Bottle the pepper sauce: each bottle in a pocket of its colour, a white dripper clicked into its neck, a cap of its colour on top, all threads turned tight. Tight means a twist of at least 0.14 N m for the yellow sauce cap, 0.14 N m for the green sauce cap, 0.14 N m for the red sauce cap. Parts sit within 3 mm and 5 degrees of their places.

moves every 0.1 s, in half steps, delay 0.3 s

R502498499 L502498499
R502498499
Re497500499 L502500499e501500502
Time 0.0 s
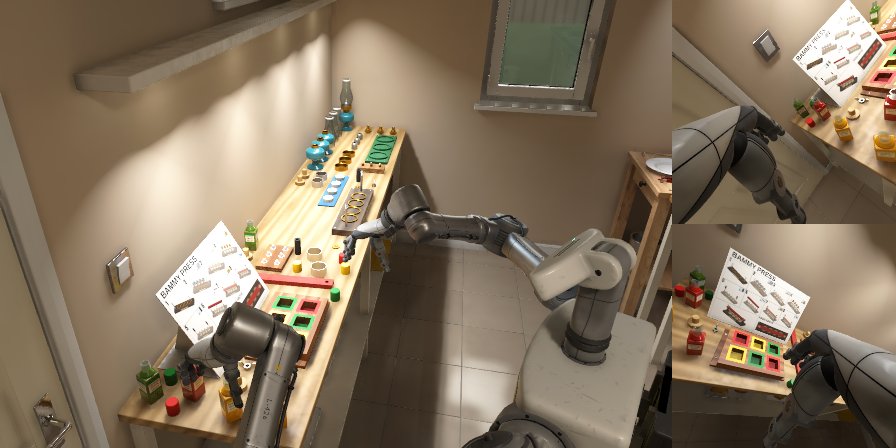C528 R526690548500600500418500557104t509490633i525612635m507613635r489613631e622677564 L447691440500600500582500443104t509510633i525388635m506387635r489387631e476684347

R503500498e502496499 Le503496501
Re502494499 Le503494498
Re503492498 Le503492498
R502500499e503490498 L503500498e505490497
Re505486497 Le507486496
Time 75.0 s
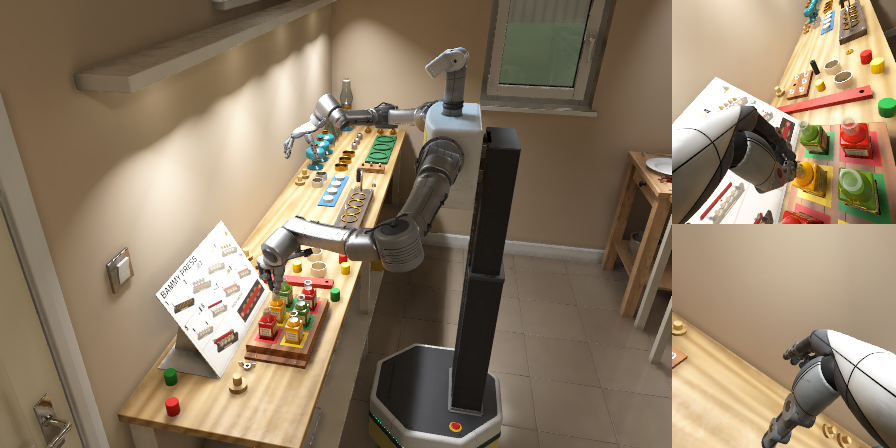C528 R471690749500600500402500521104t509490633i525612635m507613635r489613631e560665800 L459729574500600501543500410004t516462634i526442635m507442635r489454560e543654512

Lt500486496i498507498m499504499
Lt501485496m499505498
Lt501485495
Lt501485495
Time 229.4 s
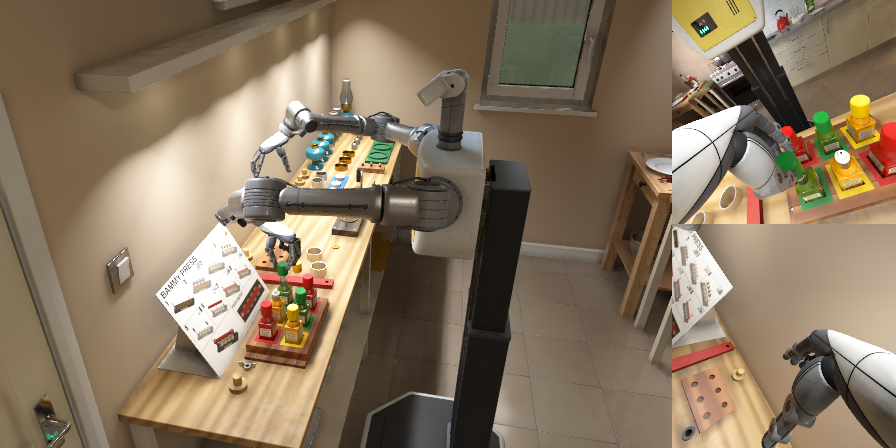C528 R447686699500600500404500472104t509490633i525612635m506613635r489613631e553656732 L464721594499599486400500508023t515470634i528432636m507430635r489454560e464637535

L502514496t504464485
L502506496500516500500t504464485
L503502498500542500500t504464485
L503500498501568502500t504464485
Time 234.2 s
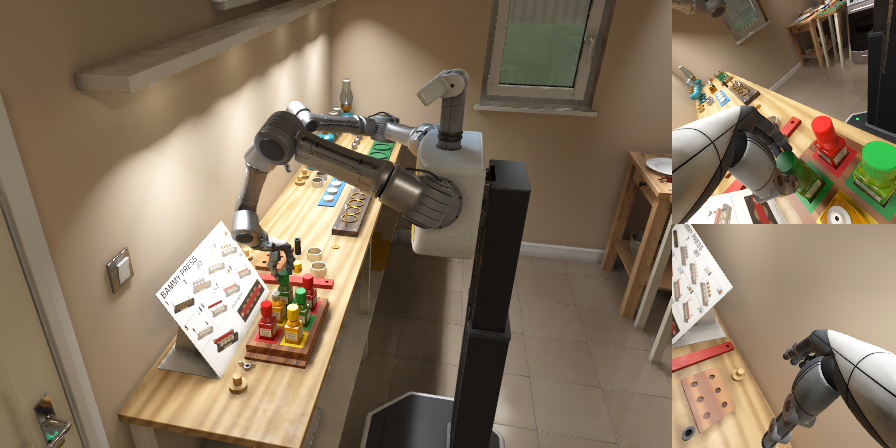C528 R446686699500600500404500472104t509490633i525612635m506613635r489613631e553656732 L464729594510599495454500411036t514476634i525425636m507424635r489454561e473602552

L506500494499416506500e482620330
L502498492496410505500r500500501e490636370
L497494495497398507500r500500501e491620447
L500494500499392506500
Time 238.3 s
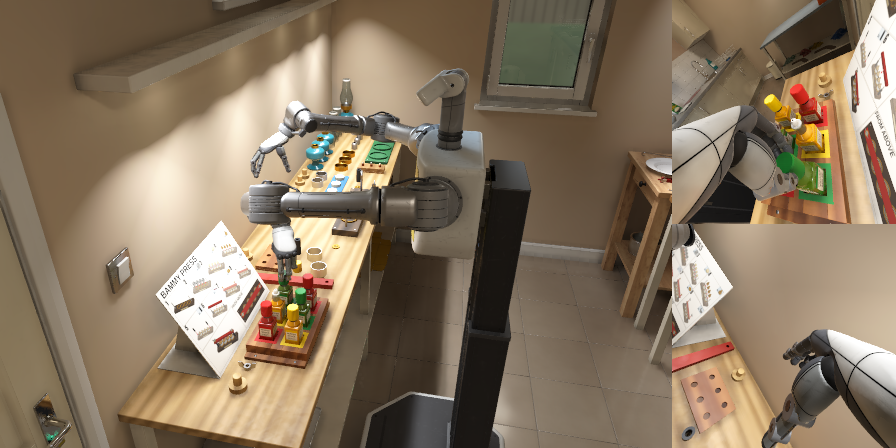C528 R447686699500600500404500472104t509490633i525612635m506613635r489613631e553655732 L464728594500600501486499599025t515472634i525432635m507431635r489457566e465639546

L502498499501608502500t503466487
L503498498500608500500t503467487i497517493r500499498
L502498499500608500500t503467487
L502498499501608502500t503467487r500498499
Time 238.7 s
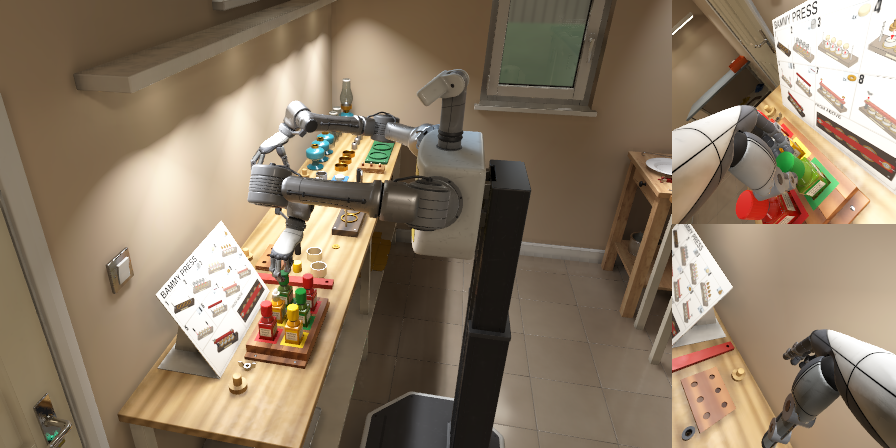C528 R447686699500600500404500472104t509490633i525612635m506613635r489613631e553656732 L463729594500600500552500585023t515471634i526432635m506431635r489456562e466631546

L503498498501606502500t503467487e504454453
L503498498500606500500t503467487
L502498499502606499500t502467487
L502498499502608499500t502467487i496517494e510458440
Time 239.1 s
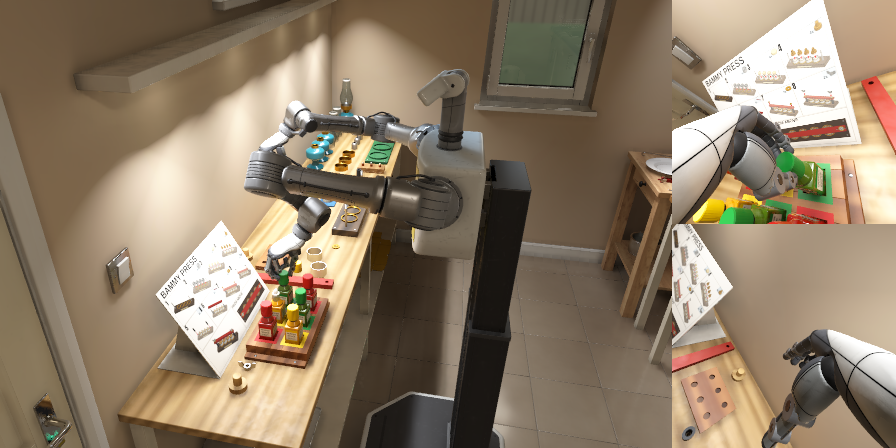C528 R447686699500600500404500472104t509490633i525612635m506613635r489613631e553656732 L463729594500600500599500512023t515471634i527433635m507431635r489454560e466618537

L502498496502608499500t502467487e511468442
L504500495502608499500t502467487e508484441
L502500496502606499500t502467488e508484474
L501500497503596498500t502467487
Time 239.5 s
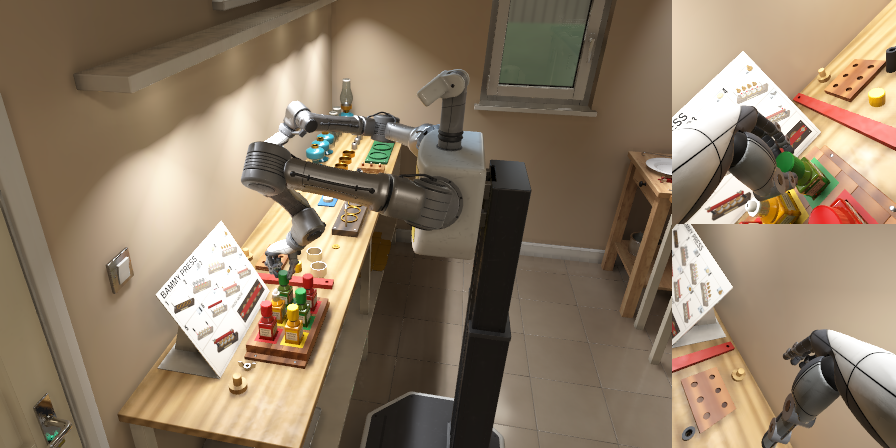C528 R447686699500600500404500472104t509490633i525612635m506613635r489613631e553656732 L464729594500600499584500446023t515471634i526433635m507431635r489453560e467611528

L500498500503586498500t502467487
L500498500502576499500t502467487e509470586
L502498499499572498500t502468488m500515493
L502498499500568500500t502468489i497517494
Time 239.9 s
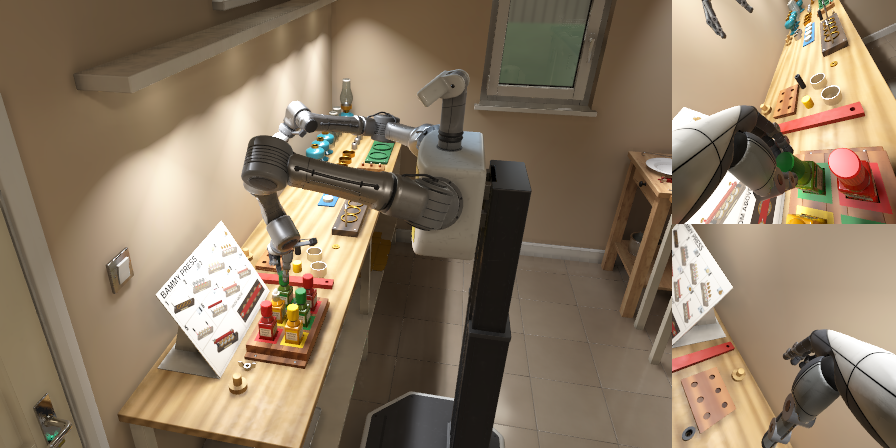C528 R447686699500600500404500472104t509490633i525612635m506613635r489613631e553656732 L464729594500600500516500401024t515471634i526432635m506431635r489453560e470604527

L502498496500566500500t502467487i497518493m500516493
L501498497500546500500t502467487
L501498497500484500500t502467487
Lt502467487
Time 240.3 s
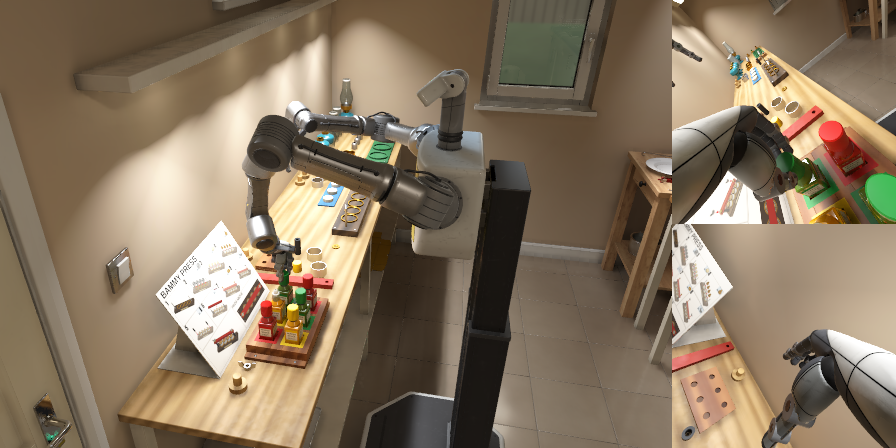C528 R447686699500600500404500472104t509490633i525612635m506613635r489613631e553656732 L464729594500600501464500407024t515472634i525432635m507431635r489453560e471601541

Lt502466487
L503498498t502466487
Lt501466487
L502500499500504500500t500472491i498516495m499512495r500500499
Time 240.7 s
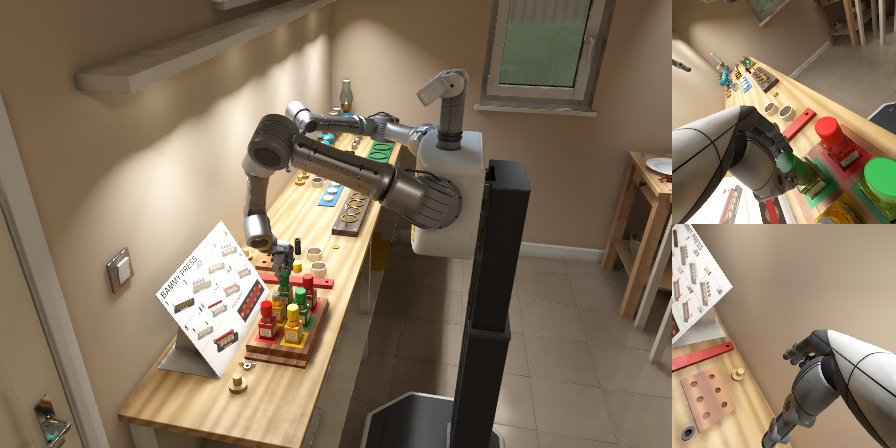C528 R447686699500600500404500472104t509490633i525612635m506613635r489613631e553656732 L464729594500600500465500406024t515472634i525431635m508431635r489453560e471601539

L502498496500518500500t500477493i499513496m499510496
L502498496500532500500t500475492i499514495
L502500496500538500500t500476493
L503500498500534500500t500474491m499511495r500500501e501510532
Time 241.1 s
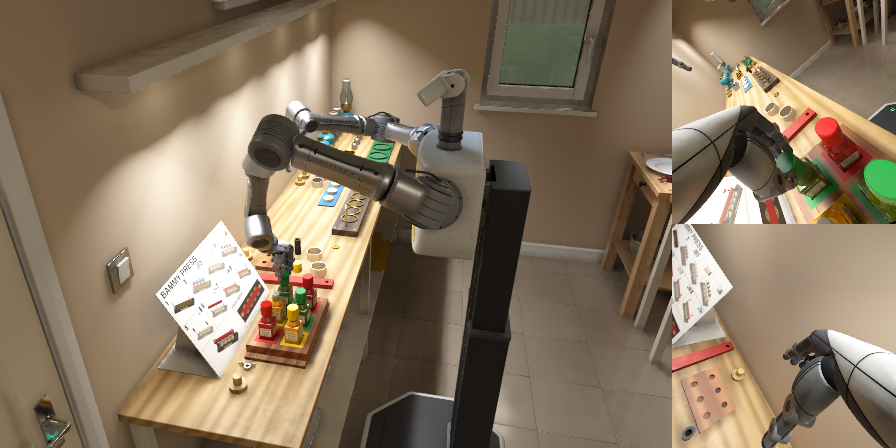C528 R447686699500600500404500472104t509490633i525612635m506613635r489613631e553656732 L464729594500600500463500407025t515472634i525431635m507431635r489453560e471601540

L501498497500488500500t500473491i498516494
Lt500473491i497515495m500511496
Lt500473491
Lt500473491
